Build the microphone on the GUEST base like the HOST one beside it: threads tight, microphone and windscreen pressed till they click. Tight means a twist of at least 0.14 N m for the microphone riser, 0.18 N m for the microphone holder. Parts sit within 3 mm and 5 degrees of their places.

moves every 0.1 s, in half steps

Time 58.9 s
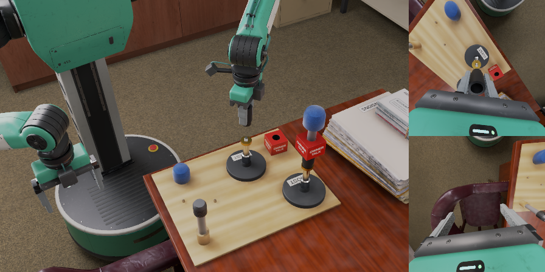C544 R415700406500600500587500550110e326664429 L515708476500600500543500590031e539637565

L498508501
L498504501
L498502501
hold
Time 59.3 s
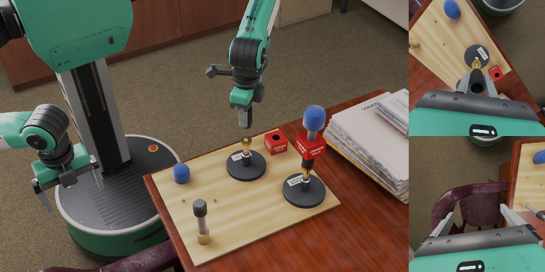C544 R415700406500600500587500550110e326664429 L515710476500600500543500590031e539638564

hold
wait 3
L496498501
hold
hold
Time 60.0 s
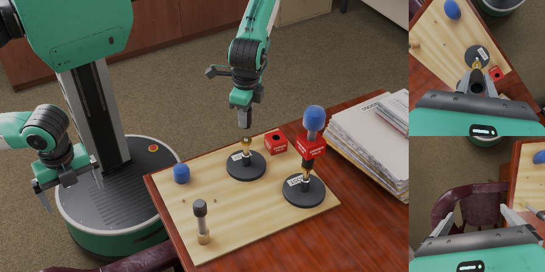C544 R415700406500600500587500550110e326664429 L515710475500600500543500590031e539638564

hold
L498518501
L499536498502500499500
L500540500
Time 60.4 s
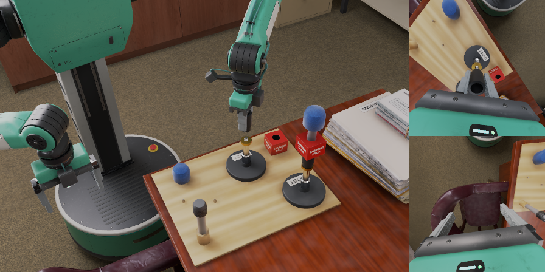C544 R415700406500600500587500550110e326664429 L515714475500600500543500590031e539640563

L500532500
L498526501e498506491
L497520502
L498514501
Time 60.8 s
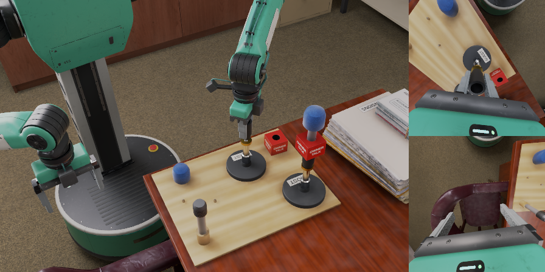C544 R415700406500600500587500550110e326664429 L515720475500600501543500590031e539642562

L500514503
L500510503
hold
hold
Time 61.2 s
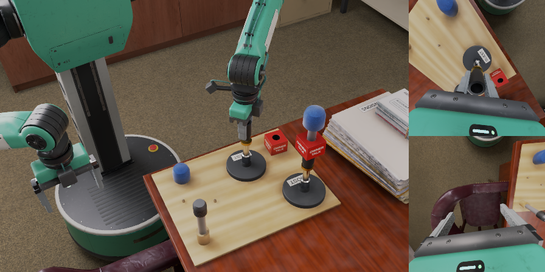C544 R415700406500600500587500550110e326664429 L515721475500600500543500590031e539642562

L501508502
L501502502
L500492503
L500484503
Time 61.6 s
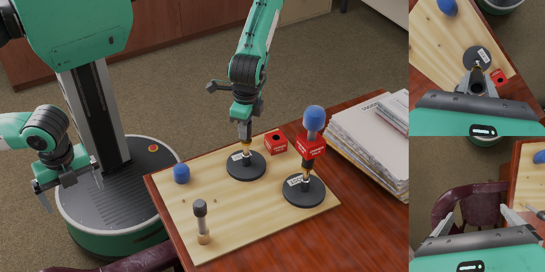C544 R415700406500600501587500550110e326664429 L515721475500600501543499590031e539642562

L498480501
L498482501
L498488501
L498492501
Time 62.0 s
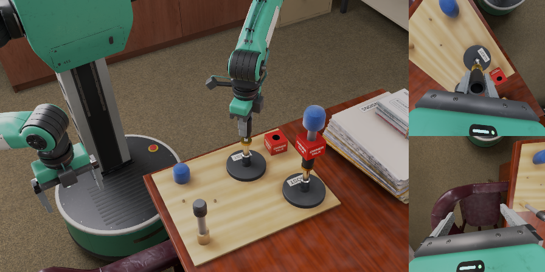C544 R415700406500600500587500550110e326664429 L515718475500600500543500590031e539641562

hold
hold
hold
L500502503
L501508504
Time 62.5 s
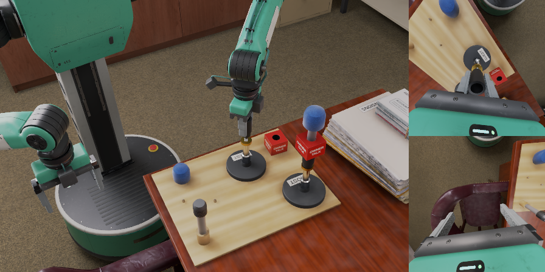C544 R415700406500600500587500550110e326664429 L515718475500600500543500590031e539641562

L501514504
L500516503
L500516500
L500514500
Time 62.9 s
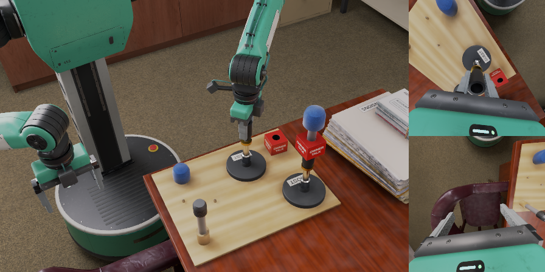C544 R415700406500600500587500550110e326664429 L515722475500600501543499590031e539643562

hold
hold
L500502500
hold
L500502500499508498500
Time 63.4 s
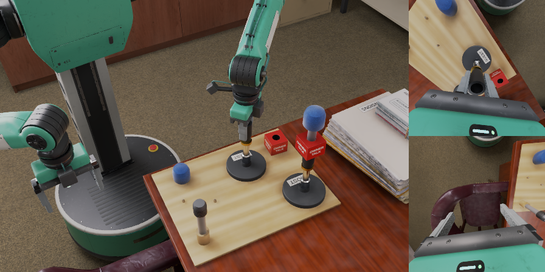C544 R415700406500600500587500550110e326664429 L515722475500600500543500590031e539643562

L500502500500546500500e498500494
L500502500500588500500
L500502500500608500500
L500502500500610500500e499504496
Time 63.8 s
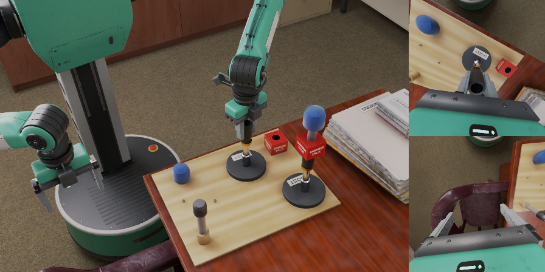C544 R415700406500600500587500550110e326664429 L515722475500600501584500555031e539644562

L500502500500610500500
L500502500500610500500
L500502500500612500500e500510497
L499502498500612500500
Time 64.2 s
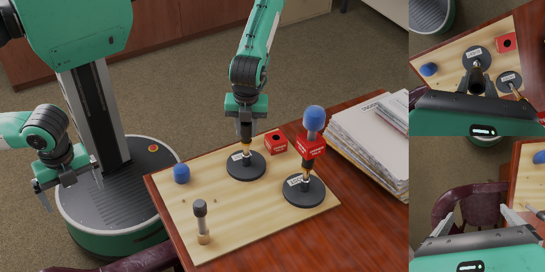C544 R415700406500600500587500550110e326664429 L515723476500600500597500475031e540645562

L497502500500612500500e499504496
L497502500500610500500
L497502500500612500500e499506496
L497502500501610502500
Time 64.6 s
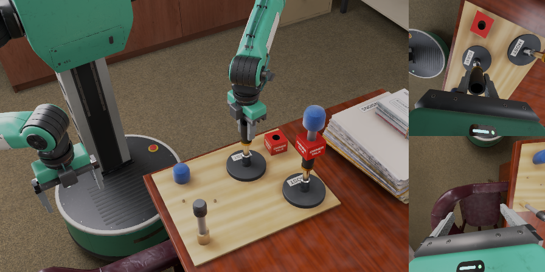C544 R415700406500600500587500550110e326664429 L516723475500600500546500411031e540646563

L497500500501612502500e499506496
L497502502500610500500
L497500502500610500500e499504496
L497500502501612502500
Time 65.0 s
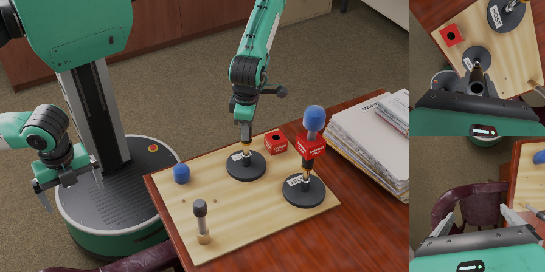C544 R415700406500600500587500550110e326664429 L516723475500600500475500403031e540647563

L497500502503610500500
L497500502501610502500e499506496
L497500502501610502500
L497500502502604499500e497502490
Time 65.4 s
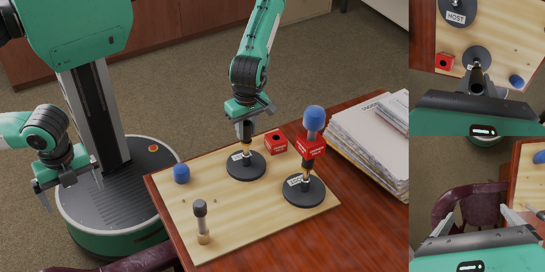C544 R415700406500600500587500550110e326664429 L515723475500600500407500463031e540648563

L498500504502566499500
hold
hold
hold
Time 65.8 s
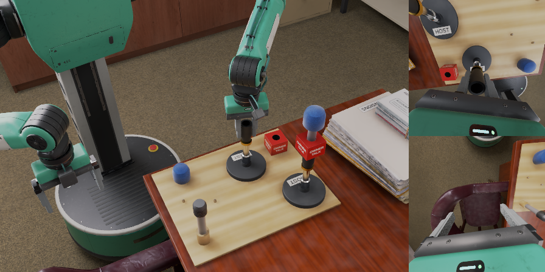C544 R415700406500600500587500550110e326664429 L515723475500600500400500491031e540648563

L500498503502500499512
L500496503502492499500
L501496502500452500500
L500496500500412500500e498498494
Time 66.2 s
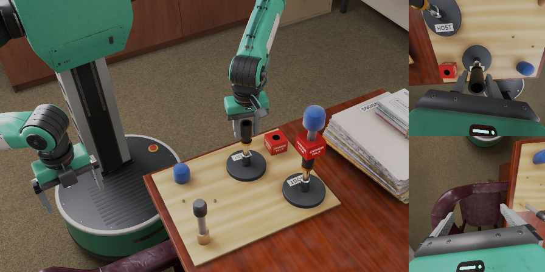C544 R415700406500600500587500550110e326664429 L515722475500600500403500476043e540648563

L498498501502394499500
L498496501500390500500e498498494
L498498501499390498500
L500498503499390498500e498496494
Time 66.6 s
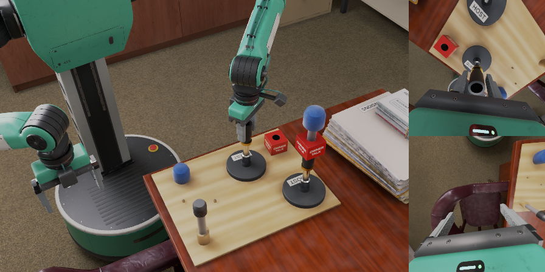C544 R415700406500600500587500550110e326664429 L516722475500600500451500413043e540647563

L497498502500392500500
L498498501500390500500e498498494
L498500501500390500500
L498498501500390500500e497492492
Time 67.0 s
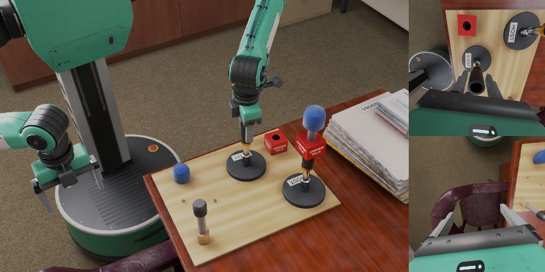C544 R415700406500600500587500550110e326664429 L515723475500600500533500405043e540646563

L500498503500392500500
L498496501499390498500
L498498501500390500500e498498494
L498498501500392500500
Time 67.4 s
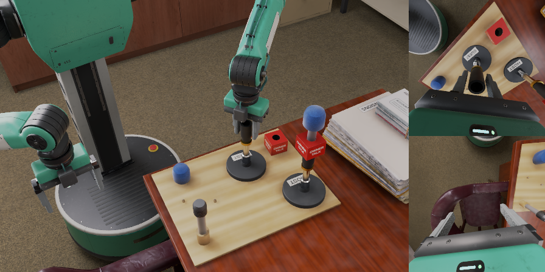C544 R415700406500600500587500550110e326664429 L515722475500600500592500460043e540645562

L498498501500390500500e497494492
L498498501500390500500
L498496501500390500500
L498498501500392500500e498496494
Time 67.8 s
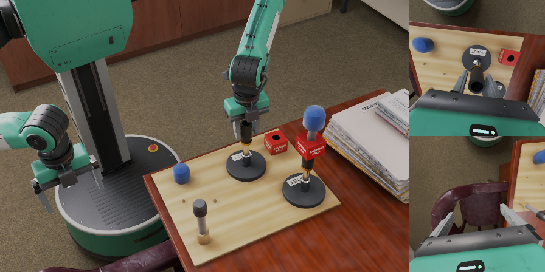C544 R415700406500600500587500550110e326664429 L516722475500600500595500532043e539644562

L500498503500390500500
L498498501499390498500e497494492
L498500501499392498500
L498498501500390500500e497494492
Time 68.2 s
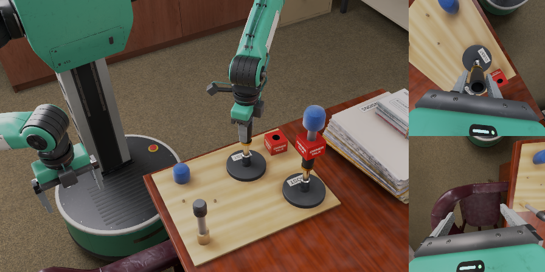C544 R415700406500600500587500550110e326664429 L515722475500600500530500595043e539643562

L500498503500390500500
L500498503500390500500
L498498501500392500500e497494492
L498498501499400498500
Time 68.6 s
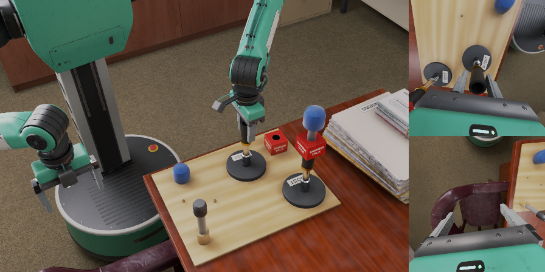C544 R415700406500600500587500550110e326664429 L516723475500600501450499586043e539641561

L498496501499438498500
L498498504500478500500
hold
hold
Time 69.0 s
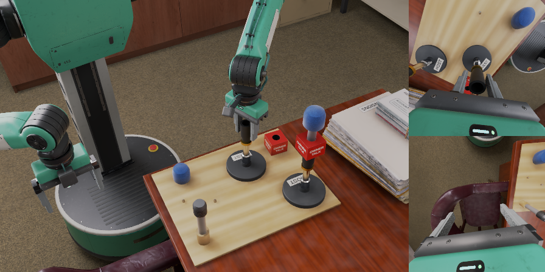C544 R415700406500600500587500550110e326664429 L515722475500600500428500569043e539641561

L498500501500500500476
L498502501500508500500
L498500501500546500500e499504496
L500500500500588500500
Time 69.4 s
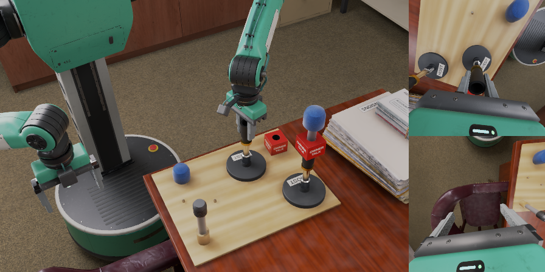C544 R415700406500600500587500550110e326664429 L515723475500600500447500585030e539641561

L500500500500606500500e500508497
L501500502500610500500
L500500500500610500500e499506496
L500500500500608500500
